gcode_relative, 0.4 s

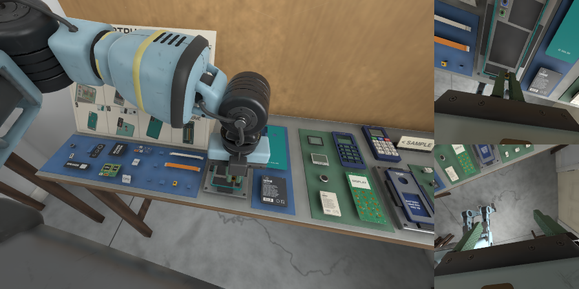R 286 -409 285, 0 0 -100, 0 -100 0, 110. L 433 42 42, -1 1 -100, 18 -98 -1, 11. Base. Head 16 50. Camera 215 20 415, 62 18 -77, 28 -96 0

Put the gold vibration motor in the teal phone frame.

T2 G91 G1 X-1.4 Y-7.8 Z-4.5 A0.4 B0.1 C-3.5 S9.6
